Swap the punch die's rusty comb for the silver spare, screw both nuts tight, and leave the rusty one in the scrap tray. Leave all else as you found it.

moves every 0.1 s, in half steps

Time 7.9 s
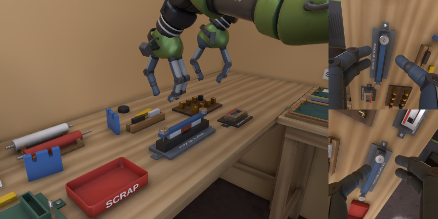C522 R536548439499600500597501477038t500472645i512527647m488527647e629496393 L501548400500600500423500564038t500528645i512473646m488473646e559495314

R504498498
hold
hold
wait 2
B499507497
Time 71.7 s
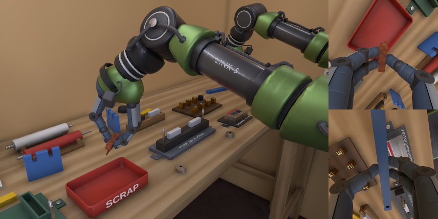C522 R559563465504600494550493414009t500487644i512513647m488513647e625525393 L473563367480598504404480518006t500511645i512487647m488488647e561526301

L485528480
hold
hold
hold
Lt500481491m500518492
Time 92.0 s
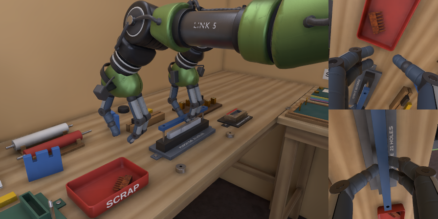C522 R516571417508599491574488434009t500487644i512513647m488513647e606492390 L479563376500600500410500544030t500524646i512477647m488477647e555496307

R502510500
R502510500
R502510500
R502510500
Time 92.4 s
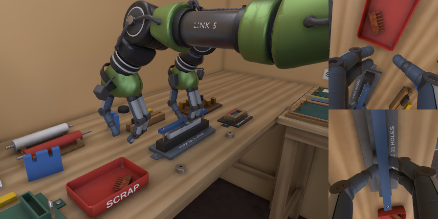C522 R516573417508599491574488434009t500487644i512513647m488513647e605491390 L479563376500600500410500544030t500524646i512477647m488477647e555496307

R502510500
R502508500
R502508498
R504506498
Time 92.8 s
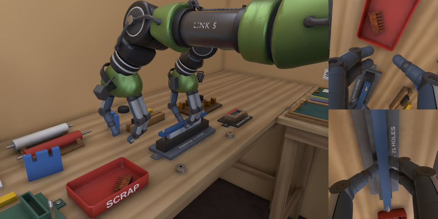C522 R516575417508599491574488434009t500487644i512513647m488513647e605491390 L479563376500600500410500544030t500524646i512477647m488477647e555496307

hold
R502498500
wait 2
R502500500t500516493i500485494m500486494 Lt500504500i500496500m500496500
Rt500502500i500498500m500498500
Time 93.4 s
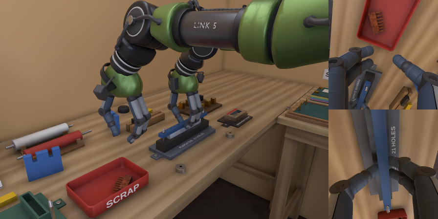C522 R516576417508599491574489434010t500487644i512514647m488514647e605491390 L479563376500600500410500544032t500525646i512476647m488476647e555496307

Rt500499500i500501500m500501500
R502498500t500498500i500502500m500502500
R502484500t500497499i500503499m500503499
R504464499t500493500i500508500m500508500 L504498499500496500500
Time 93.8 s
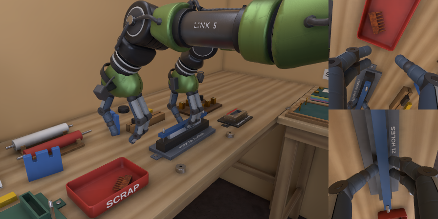C522 R516575417508599491574489434015t500484645i512516647m488516647e605491390 L479563376500600500410500544038t500528646i512473647m488473647e555496307

R514442502502500500500t500487500i500512499m500512499 L520498501500480500500
R533430504t500490501i500509500m500509500 L539498503500458500500
R566442512502502502500 L565498504500430500500
R597462518504502503500 L581498506500406500500
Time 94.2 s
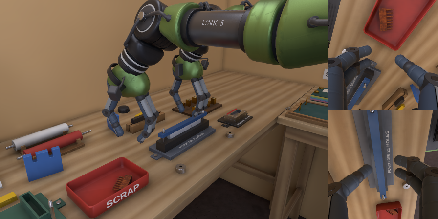C522 R520565418507599492574490433037t500473645i512526647m488526647e612493389 L484563377500600500403500525038t500528646i512473647m488473647e556496306

R618484521507502505500 L598496510500388500500
R624494522507502505500 L604498513500376500500
R620510523507502505500 L604510513498370500500
R609526520507502505500 L596526510498370500500
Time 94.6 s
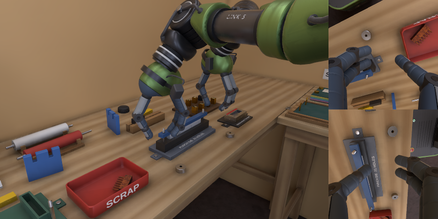C522 R540563422504600496573494432038t500472645i512527647m488527647e632496384 L501564378500600501410501457038t500528646i512473647m488473647e556496309

R580548514507500505500 L571544507498380500500
R547560508505500505500 L543558503498394498500
R521562503504500503500 L520560499498414498500
R506552499 L506552499500434498500
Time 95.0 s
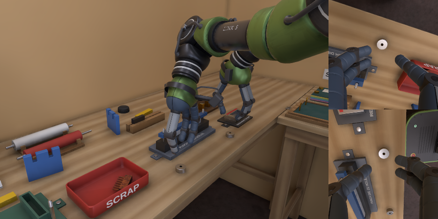C522 R551572424501600499573499432038t500472645i512527647m488527647e641496380 L510572379499600500454500411038t500528646i512473647m488473647e552494319

R502534498502502502500 L502534498500460498500
L502516498500480498500
hold
hold
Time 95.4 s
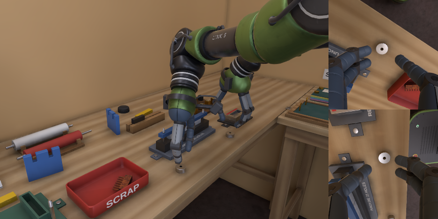C522 R551577424500600500572500431038t500472645i512527647m488527647e640496381 L511577379500600499471499404038t500528646i512473647m488473647e550493322

hold
L500498500
hold
hold
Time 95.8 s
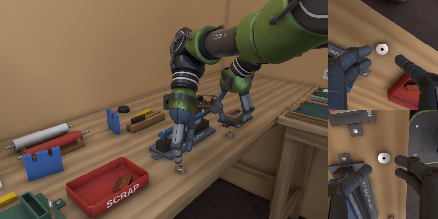C522 R551577424500600500572500431038t500472645i512527647m488527647e640496381 L511577379500600500471500404038t500528646i512473647m488473647e550493322

R500498498 L500498500
R500498498
hold
hold
R500520500 L502518498
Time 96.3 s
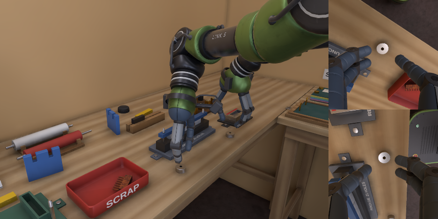C522 R551577424500600500572500431038t500472645i512527647m488527647e640496381 L510577379500600500471500404038t500528646i512473647m488473647e550493322

R500538500 L502536498
R500546500 L502546498
R500540500 L502540498
R502532500 L502532500
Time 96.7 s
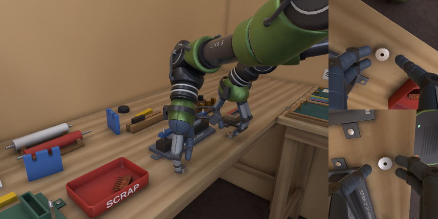C522 R551584425500600500573500431038t500472645i512527647m488527647e638496382 L511584379500600499471500404038t500528646i512473647m488473647e549492325

R502526498 L502526498
R502516498 L502516498
hold
R502502498
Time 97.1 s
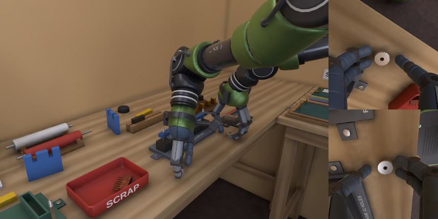C522 R551587424500600500572500431038t500472645i512527647m488527647e636496382 L511587379500600500471500404038t500528646i512473647m488473647e548492327

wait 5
L502500498
hold
hold
Rt500508500i500491500m500491500 Lt500491500i500509500m500509500
Rt500502500i500499500m500499500 Lt500488500i500512500m500512500
Rt500506499i500495499m500495499 Lt500498499i500502499m500502499
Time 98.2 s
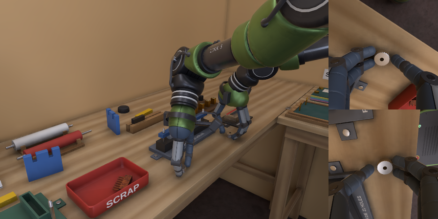C522 R551587424500600500572500431030t500476645i512523647m488523647e636496382 L511587379500600500471500404022t500520646i512481647m488481647e548492327

Rt500510497i500491498m500492498 Lt500493498i500505499m500505499
Rt500514496i500489497m500489497 Lt500498500i500501500m500501500
Ri500491497m500491497 Lt500493498i500506499m500506499
Rt500509497i500491498m500492498 Lt500490497i500508498m500509498
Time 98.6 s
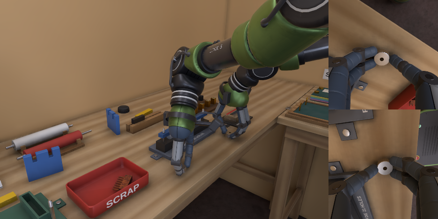C522 R551587424500600500572500431017t500483644i512518646m488517645e636496382 L511587379500600500471500404018t500517645i512482646m488482646e548492326

R500496500 L502496498502498500500t500488495i500510497m500510497
R500490500 L502484498502482500500
R502482500t500509497i500491497m500492498 L502470498502460502500t500489496m500510497
R502472498 L502458498508424501500
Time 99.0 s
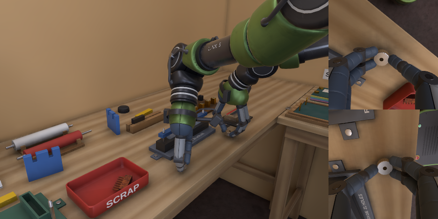C522 R551585425500600500572500431017t500483644i512518646m488517646e637496382 L511584379500600501484501401016t500516644i512483646m488482646e548492326

R502468498 L502454498514398502500m500510496
R500466498 L501458496519396504500
R500468498 L502466498519408504500
R502470498 L501472496517420504500
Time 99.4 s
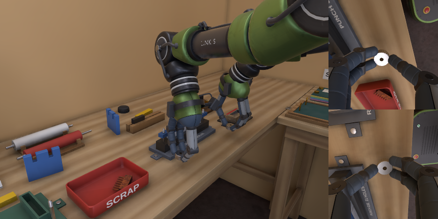C522 R550580424500600500572500431017t500483644i512517646m488517646e639496381 L511577379494599510541511410016t500516644i512483646m488483646e549494320

R502472498 L502474498517424504500
R502472500 L502472498512426500500
R500468500 L502472500508426497500
R500466500 L500472500503426494500
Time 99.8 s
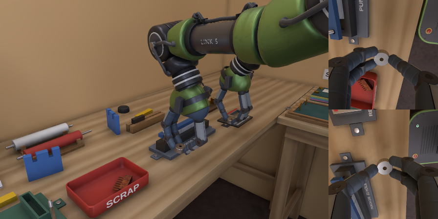C522 R551575424500600500572500431017t500483644i512517646m488517646e640496381 L511573379489599513576517437016t500516644i512483646m488483646e551495314

R498464500 L500472500499422492500
R494456503 L499464504494408483500
R487448506 L495456511489392475500
R475450511 L489456522491378475500
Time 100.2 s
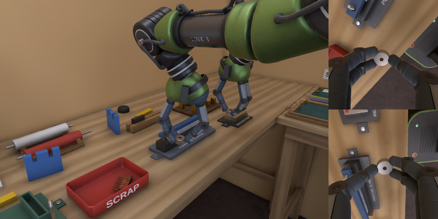C522 R549568425500600500572500431017t500483644i512517646m488517646e641496380 L510567380494600504599506487016t500516644i512483646m488483646e550495314

R462458517 L483462528493372481500
R453468524 L481474537497366490500
R449480527502498500500 L481484541499364496500
R447488527 L481492543500362498500
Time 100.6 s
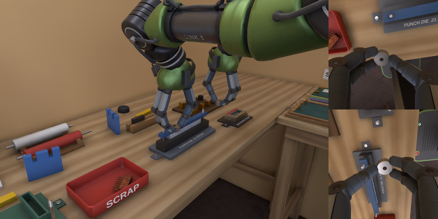C522 R541563429500600500573500431017t500483644i512517646m488517646e634496383 L507563387500600499579501562016t500516644i512483646m488483646e550495313

R447496525 L481496543502362500500
R454502522 L480498545502360502500
R464506519 L480500545500362502500
R474510513 L480504545500370502500
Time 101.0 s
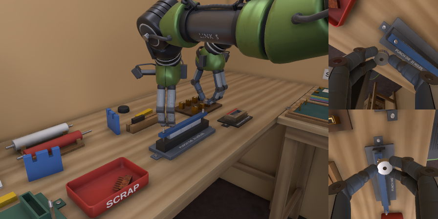C522 R533563433500600500573500432017t500483644i512517646m488517646e625496387 L503563395501600498508501600016t500516644i512483646m488483646e553495310

R481512509 L482508545502386504500
R489514506 L486514536502424504500
R492514503 L493520523
L497516508
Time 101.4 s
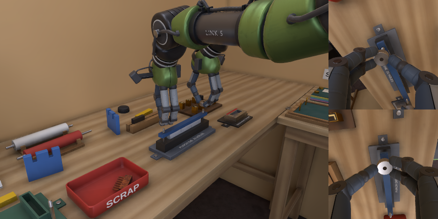C522 R531566435500600500573500432017t500483644i512517646m488517646e622495388 L501565401501600500466501594016t500516644i512483646m488483646e553495312

hold
hold
hold
hold
R502500500
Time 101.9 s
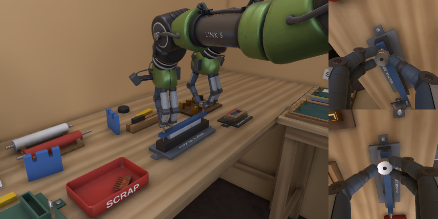C522 R531566435500600500573500432017t500483644i512517646m488517646e622495388 L500566400500600500466500594016t500516644i512483646m488483646e553495313

hold
hold
R502500498 L500500500
R502502498 L498502500
R502504498 L498506500
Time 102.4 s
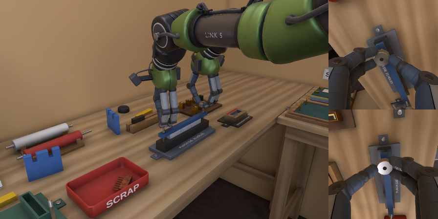C522 R531567435500600500573500432017t500483644i512517646m488517646e622495388 L500566401500600500466500594016t500516644i512483646m488483646e553495313

R502506498 L500508500
R502508498 L502510500
R502510498 L502510498
R502512500 L502510498
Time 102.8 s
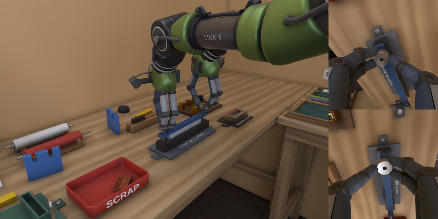C522 R531568434500600500573500432017t500483644i512517646m488517646e622495389 L500568401500600500466500594016t500516644i512483646m488483646e552495313

R502512500 L502510498
R502512500 L502512500
R502508498 L502510500
hold
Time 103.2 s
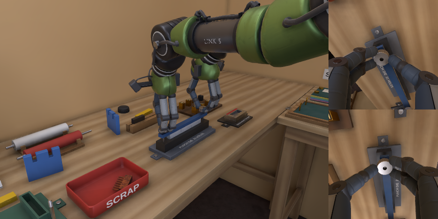C522 R531570434500600500573500432017t500483644i512518646m488517646e621495389 L500570401500600500466500594016t500516644i512483646m488483646e552495314

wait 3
R500500500 Lt500490497i500510497
R500500500500502500500
R500500500500506500500 L502498500500504500500
R502500500500522500500 L502500500500518500500
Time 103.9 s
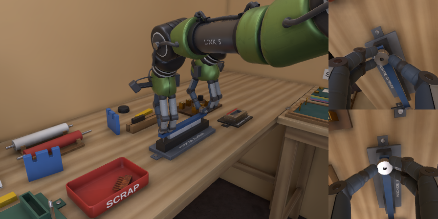C522 R531571434500600500572500431017t500483644i512517646m488516646e621495389 L500570401500600500467500594017t500517645i512483646m488483646e552495314

R502500500500542500500 L502500500500538500500
R502500500500572500500 L504500499500566500500
R502500500500604500500 L504500499500596500500
R502500500500628500500 L504500499502618500500
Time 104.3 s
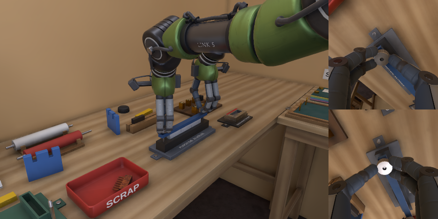C522 R531571435500600499543499410017t500483644i512517646m488516646e617494390 L500571401500600499499501600016t500517645i512484646m488483646e550494315

R502500500500642500500 L504500501502632500500
R502500500500648500500 L506500499502636500500
R502500500502650500500 L506498499502638498500
R502500498502650498500 L506498499500638498500
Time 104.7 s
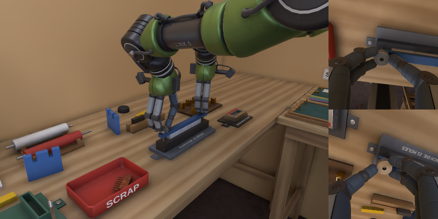C522 R531571435499600499460499408016t500483644i512517646m488516646e604490393 L501571401499600500570501571016t500517645i512483646m488483646e542492324

R502500498500650498500 L504498499500638498500
R502500498498650498500 L504500498500638498500
R502500498498650500500 L504498498498638500500
R502500498498650500500 L503498496498640500500
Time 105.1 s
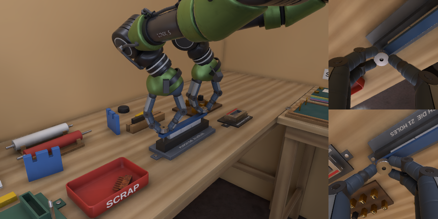C522 R532571435499600501404499473016t500482644i512516645m488515646e590484400 L501571400500600501600500498016t500516645i512484646m488483646e533485336

R502500498498650500500 L503498496498640500500
R502498498498648500500 L501498496498640500500
R500498498496646501500 L501498496498642500500
R500498498496644501500 L499498496498646502500
